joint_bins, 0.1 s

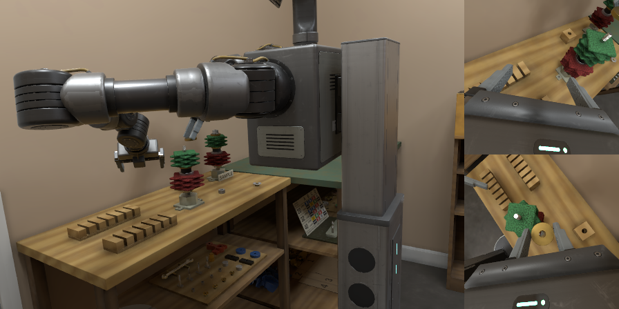R joints 111 35 -105 112 -49 7 -72, 547 -102 244, 22 48 -85, 90 -43 -1, 45. L joints 93 53 -104 129 -30 -26 -76, 530 156 189, 55 -57 -62, -72 -69 0, 110. Torso joints 719. Base. Camera -313 910 418, 55 -82 -19, -84 -55 -6

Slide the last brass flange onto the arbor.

128 121 132 125 131 135 119 93 128 128 128 128 128 128 128 255 128 128 128 128
